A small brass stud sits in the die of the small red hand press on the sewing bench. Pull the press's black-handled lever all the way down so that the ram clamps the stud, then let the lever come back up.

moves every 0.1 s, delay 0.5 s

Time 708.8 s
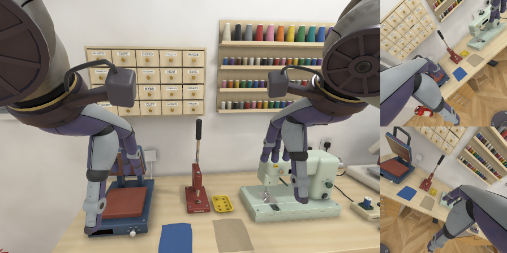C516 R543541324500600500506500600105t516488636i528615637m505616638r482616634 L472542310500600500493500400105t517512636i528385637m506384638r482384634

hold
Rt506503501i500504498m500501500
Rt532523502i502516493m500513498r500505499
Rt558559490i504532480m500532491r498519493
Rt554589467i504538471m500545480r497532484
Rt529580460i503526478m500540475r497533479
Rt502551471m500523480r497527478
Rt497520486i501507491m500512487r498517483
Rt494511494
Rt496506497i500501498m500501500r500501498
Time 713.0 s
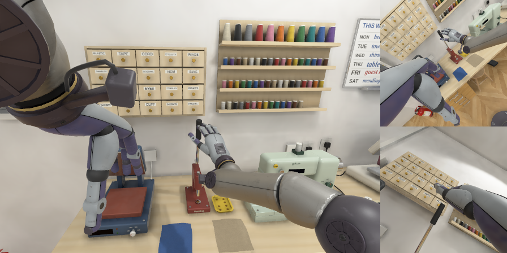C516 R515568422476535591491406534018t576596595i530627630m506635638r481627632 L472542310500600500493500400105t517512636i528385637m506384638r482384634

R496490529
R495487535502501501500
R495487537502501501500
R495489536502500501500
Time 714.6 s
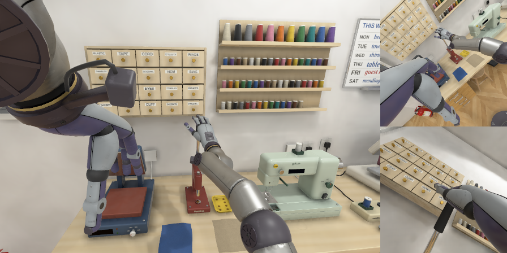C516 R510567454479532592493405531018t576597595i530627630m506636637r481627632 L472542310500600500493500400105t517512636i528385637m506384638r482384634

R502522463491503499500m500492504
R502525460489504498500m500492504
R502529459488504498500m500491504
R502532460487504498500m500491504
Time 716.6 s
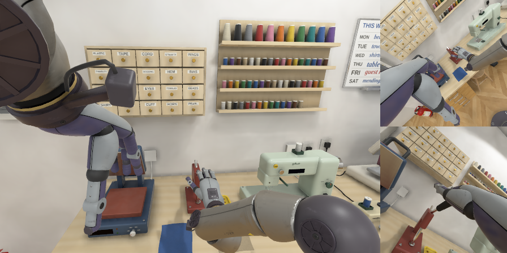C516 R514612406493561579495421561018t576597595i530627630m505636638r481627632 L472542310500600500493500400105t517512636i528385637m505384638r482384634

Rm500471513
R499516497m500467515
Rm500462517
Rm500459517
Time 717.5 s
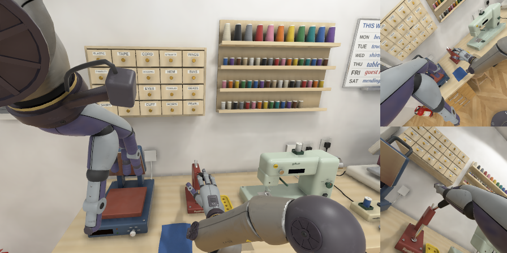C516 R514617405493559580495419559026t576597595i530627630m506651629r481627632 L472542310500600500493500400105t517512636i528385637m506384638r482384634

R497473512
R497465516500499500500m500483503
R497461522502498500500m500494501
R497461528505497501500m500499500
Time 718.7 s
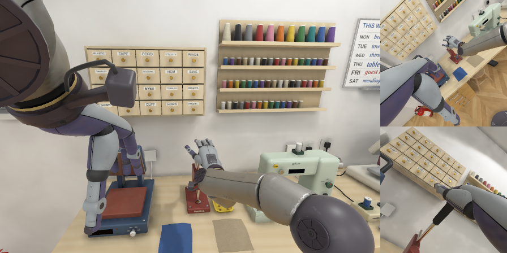C516 R513583427487549586493413549010t576597595i530627630m506619643r481627632 L472542310500600500493500400105t517512636i528385637m505384638r482384634

R498491522504499501500
R499493516
R499493509
R499491504502500501500
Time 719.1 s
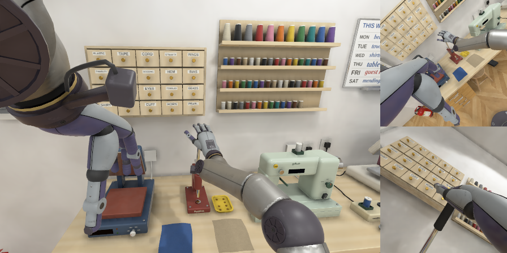C516 R511572445481537591492407536017t576597595i530627630m506633639r481627632 L472542310500600500493500400105t517512636i528385637m506384638r482384634

R500489500
R500488497502500501500i500503498m500502499r500503498
R502485491503500501500m500504498
R504489487i501506497m500507497r499506497
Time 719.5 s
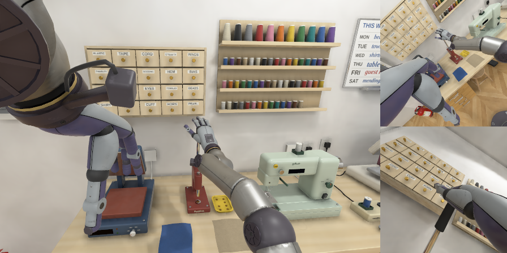C516 R511568453479533592493406532018t576597595i530627630m506636638r481627632 L472542310500600500493500400105t517512636i528385637m505384638r482384634

R508493479501500500500i501509495m500511494r499509495
R512499471500500500500i500505498m500505497r500505498
R516505464499500499500i501512492m500513491r499512492
R519511458498500499500i501505497m500505496r499505497
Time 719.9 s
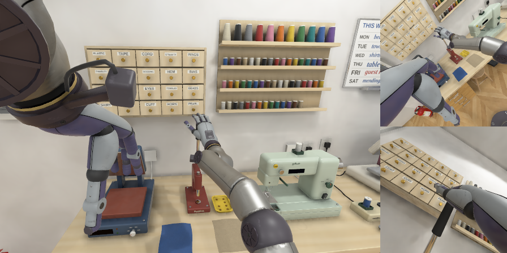C516 R511563453479530593494405530019t576597595i530628629m505636638r481629631 L472542310500600500493500400105t517512636i528385637m505384638r482384634

R520513456i501510492m500512491r499511491
R520514457497500500500i500503497m500504497r500504497
R518514462i501508493m500509492r499509493
R516513465498499499500i500502499m500502498r500502499
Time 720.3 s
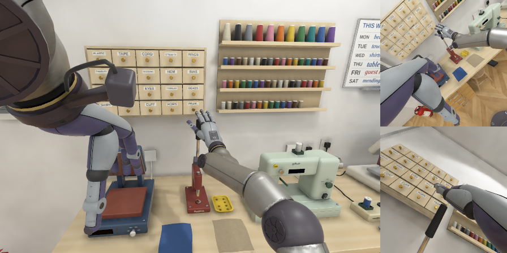C516 R514561442479529593494404528028t576597595i531637625m505645633r480637627 L472542310500600500493500400105t517512636i528385637m505384638r482384634

R514510471i501507494m500507493r499506494
R510507480i501510490m500511489r499510489
R505505490i502512486m500513485r499513485
R502502497
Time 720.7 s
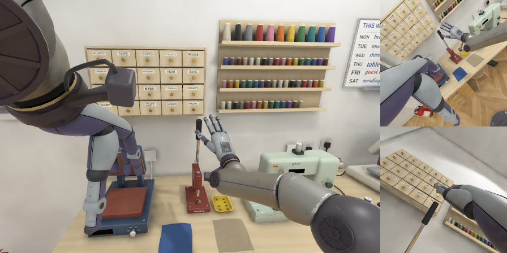C516 R523566423479531593494405530038t576597595i532646618m506656625r479648619 L472542310500600500493500400105t517512636i528385637m505384638r482384634

Rm500504495
Rr500501499
hold
hold
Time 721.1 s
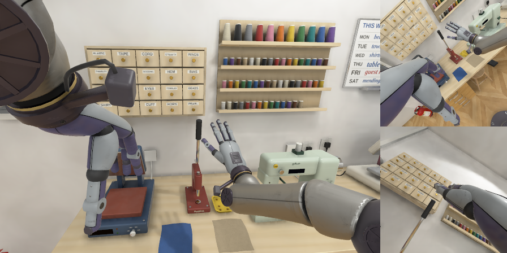C516 R528570412479532592493405531048t576597595i533656609m506667614r478658609 L472542310500600500493500400105t517512636i528385637m506384638r482384634

hold
hold
hold
hold
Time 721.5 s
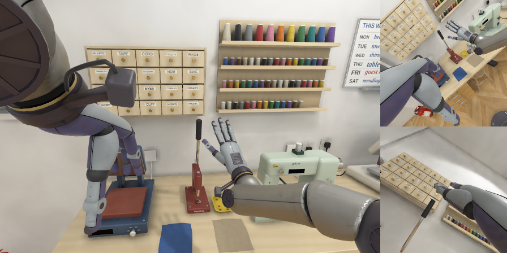C516 R528571412479532592492405531054t576597595i534662601m506674606r477664602 L472542310500600500493500400105t517512636i528385637m506384638r482384634

hold
hold
hold
hold
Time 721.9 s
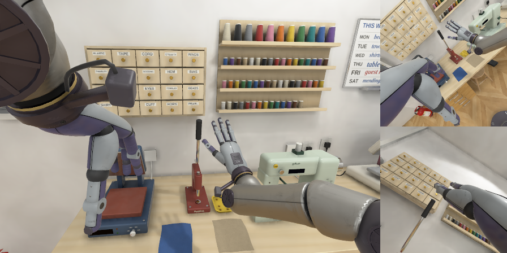C516 R528571412479532592492405532054t576597595i534662601m506673606r477664602 L472542310500600500493500400105t517512636i528385637m506384638r482384634

hold
hold
hold
hold
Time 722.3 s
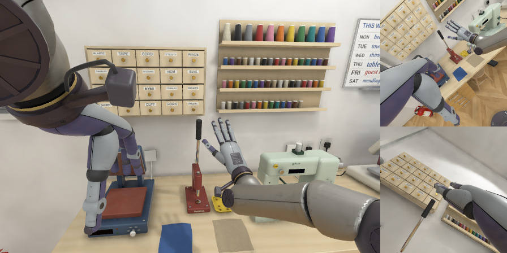C516 R528571412479532592492405532054t576597595i534662601m505673606r477664602 L472542310500600500493500400105t517512636i528385637m506384638r482384634

done
